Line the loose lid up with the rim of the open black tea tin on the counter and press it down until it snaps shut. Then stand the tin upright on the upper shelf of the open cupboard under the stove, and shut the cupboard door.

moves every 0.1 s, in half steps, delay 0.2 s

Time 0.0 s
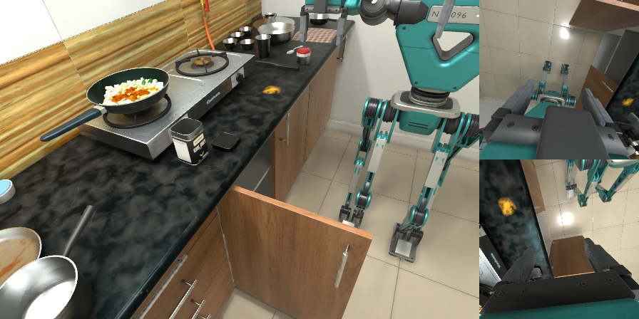C541 R555579465500600500587500451094e541544535 L614561401500600500413500549094e683519381

hold
R494504496498508501500e506492504
R488508493495520503500e515484513
R478514486488536503500e517490518
R466522480484550503500e515498517
R459528475481562502500e515498517
R458530471478566499500e517496518
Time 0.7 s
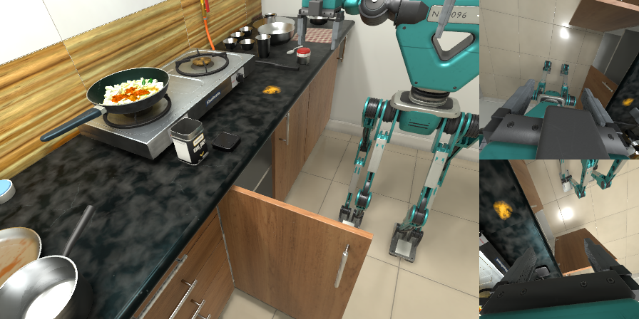C541 R551582463498600494576498435094e544542537 L614561401500600500413500549094e683519381

R458532471475566494500e518496520
R460532472473566490500e519492517
R462532471473566486500
R462532471474566481500
R465534472474564477500
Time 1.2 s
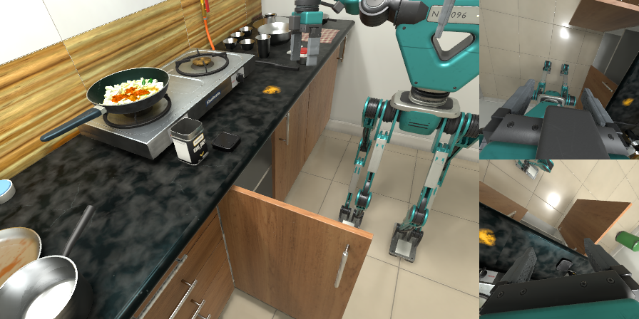C541 R539592454493596473516475405094e549541543 L614561401500600500413500549094e683519381

R467534471474560473500
R462534471475560470500
R457536474477562469500
R449538476479562470500
R442538474482562471500
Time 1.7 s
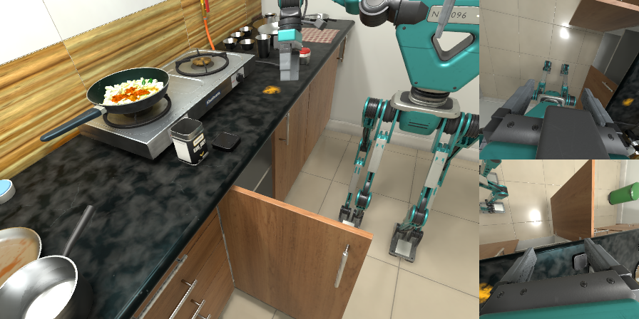C541 R530600447496590456458458419094e549542543 L614561401500600500413500549094e683519381

R437536474482562471500
R433536476480564472500
R429536476480564472500
R425538476481564474500
R421538478482564475500
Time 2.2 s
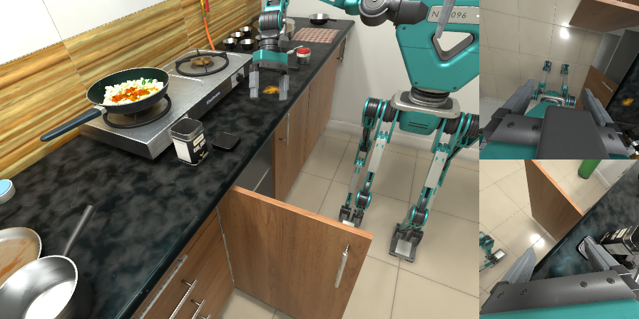C541 R510612440489581442409469474094e542547538 L614561401500600500413500549094e683519381

R421536478480564476500
R424534479481560478500
R429532480483554482500
R440526484484546485500
R453518489487536491500
